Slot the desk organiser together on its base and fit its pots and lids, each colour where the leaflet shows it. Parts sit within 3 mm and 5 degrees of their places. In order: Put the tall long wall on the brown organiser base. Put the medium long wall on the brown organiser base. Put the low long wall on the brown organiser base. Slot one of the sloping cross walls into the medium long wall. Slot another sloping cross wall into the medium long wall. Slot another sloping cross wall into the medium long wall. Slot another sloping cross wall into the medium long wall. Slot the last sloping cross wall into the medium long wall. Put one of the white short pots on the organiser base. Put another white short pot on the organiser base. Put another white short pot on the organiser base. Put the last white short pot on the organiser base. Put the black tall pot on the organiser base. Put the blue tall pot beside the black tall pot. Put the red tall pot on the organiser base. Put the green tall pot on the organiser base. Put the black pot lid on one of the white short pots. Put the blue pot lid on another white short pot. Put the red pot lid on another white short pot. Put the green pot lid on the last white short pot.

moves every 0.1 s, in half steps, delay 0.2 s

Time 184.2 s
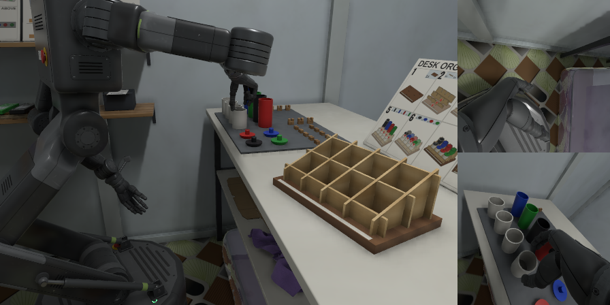C520 R509559537492598516566493575068t515505624i524588625m507588625r490541566l478539559e510508433 L405670555581548468522423440096t515512623i521394624m504394625r487393622l472396602e337568519

R500508500t500507500i500495500m500495500
Rt500505500i500495500m500495500
Rt500505500i500495500m500495500
Ri500495500m500495500
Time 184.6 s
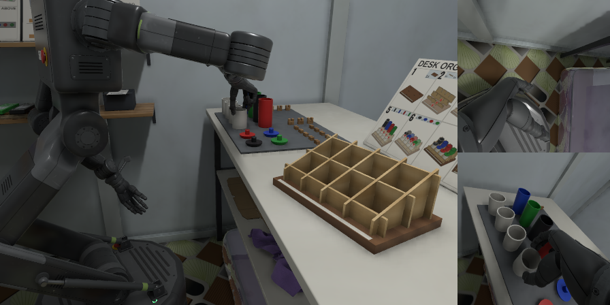C520 R509563537492598516566493575056t515512624i524583625m507584625r490541566l478539559e510510433 L405670555581548468522423440096t515512623i521394624m504394625r487393622l472396602e337568519

Rt500499500i500499500m500495500
Rt500501500m500499500
Rt501507500i499498500m500499500r500500499l501500499
Rt501512499i499495500m500497499r500500497l501500497
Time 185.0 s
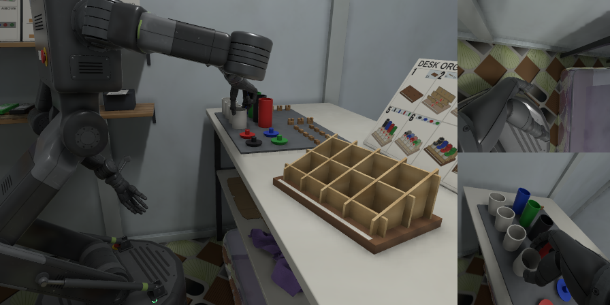C520 R509563537493598516566493575050t515514624i524579625m507579625r490541566l478539559e510510433 L405670555581548468522423440096t515512623i521394624m504394625r487393622l472396602e337568519

R499492503t501512499m500496499
R499482503t501512498i500493499m500494498r500500497
R501472502r500500497l500500498
R500468500t500511499l501501498
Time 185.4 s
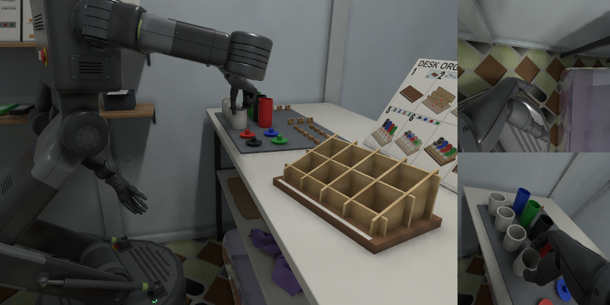C520 R509562537492598516566493575048t515516624i524579626m507579625r490541563l479540557e510510433 L405670555581548468522423440096t515512623i521394624m504394625r487393622l472396602e337568519

R500474500r500500497l501501498
R500486500r500500497l500501498
hold
Rt501512499m500495500r500501497l500500498
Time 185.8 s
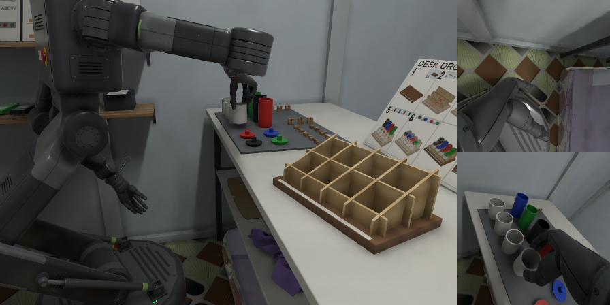C520 R509557537493598516566493575048t514515624i524578625m507578625r490541561l479540554e510507433 L405670555581548468522423440096t515512623i521394624m504394625r487393622l472396602e337568519

hold
hold
Rr499501499l500501499
hold
